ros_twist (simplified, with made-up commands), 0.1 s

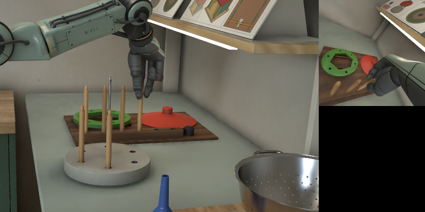R 789 199 142, 0 0 -100, 63 78 0, 8, tips 19 43 149, 31 71 150, 8 70 150, -13 49 79. Base. Camera 396 -1017 436, 33 91 -25, 94 -33 5

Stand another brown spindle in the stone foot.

twist: {linear: {x: 0.004, y: 0.005, z: -0.003}, angular: {x: 0.00, y: 0.00, z: 0.00}}
gripper: {position: 0.000}
thumb: {thumb_x: 0.000, thumb_y: 0.015, thumb_z: 0.000}
index: {index_x: 0.004, index_y: -0.017, index_z: 0.000}
middle: {middle_x: 0.000, middle_y: -0.019, middle_z: 0.000}
ring: {ring_x: 0.000, ring_y: 0.000, ring_z: 0.000}
cmd_vel: {linear: {x: 0.000, y: 0.000}, angular: {z: 0.00}}
